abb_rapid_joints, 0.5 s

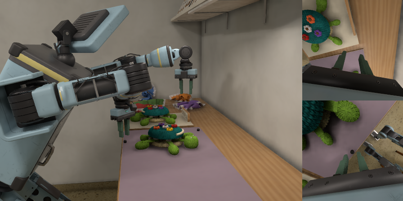R joints 133 -7 -101 102 -82 77 149, 345 111 55, 1 -1 -100, -67 -74 0, 27. L joints 135 29 -92 41 94 -101 -105, 677 353 192, 0 -1 -100, 89 -46 0, 39. Torso joints 324. Base. Camera 383 -1097 440, 7 98 -19, 100 -8 -3
T_ROB_R: MoveAbsJ [133.5,-7.0,-101.0,101.8,-82.2,76.5,148.9], vmax, fine, tool0;
T_ROB_R: g_MoveTo 27.0;
T_ROB_L: MoveAbsJ [134.6,29.3,-91.5,41.0,94.2,-100.7,-105.2], vmax, fine, tool0;
T_ROB_L: g_MoveTo 38.9;
Set_torso [324.5];
Set_base [0.0,0.0,0.0];

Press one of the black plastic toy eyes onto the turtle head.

T_ROB_R: MoveAbsJ [130.9,-7.8,-103.8,101.0,-85.0,74.5,149.2], vmax, fine, tool0;
T_ROB_R: g_MoveTo 0.0;
Set_base [0.1,0.1,0.0];
